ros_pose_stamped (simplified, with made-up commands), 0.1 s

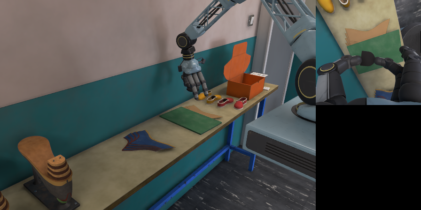R 760 -234 960, -7 -16 -98, -95 31 2, 32, tips 0 -30 158, 30 95 176, 0 25 160, -30 95 176. Camera -156 871 1468, 67 -63 -39, -68 -74 1
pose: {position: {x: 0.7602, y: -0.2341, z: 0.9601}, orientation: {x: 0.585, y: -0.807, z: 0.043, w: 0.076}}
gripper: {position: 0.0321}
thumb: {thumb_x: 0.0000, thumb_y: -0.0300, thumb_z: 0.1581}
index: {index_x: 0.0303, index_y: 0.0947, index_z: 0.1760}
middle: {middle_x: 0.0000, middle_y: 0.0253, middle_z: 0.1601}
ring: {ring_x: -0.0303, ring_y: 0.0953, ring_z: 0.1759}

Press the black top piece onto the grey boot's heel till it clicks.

pose: {position: {x: 0.7475, y: -0.1810, z: 0.9750}, orientation: {x: 0.599, y: -0.796, z: 0.041, w: 0.081}}
gripper: {position: 0.0175}
thumb: {thumb_x: 0.0000, thumb_y: -0.0233, thumb_z: 0.1551}
index: {index_x: 0.0303, index_y: 0.0955, index_z: 0.1759}
middle: {middle_x: 0.0000, middle_y: 0.0153, middle_z: 0.1558}
ring: {ring_x: -0.0303, ring_y: 0.0952, ring_z: 0.1759}
